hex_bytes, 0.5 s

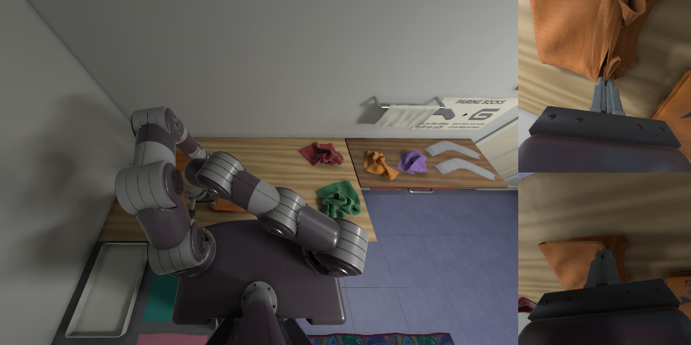R -209 767 274, 18 98 0, -98 18 0, 4. L -207 768 429, 27 96 0, -96 27 -1, 3. Base. Head 0 60. Camera 1651, 1 87 50, 100 -1 0

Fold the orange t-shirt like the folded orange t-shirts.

7F89039CE8687FF806FFF8009249B28957FE7EFFFF800800800800800
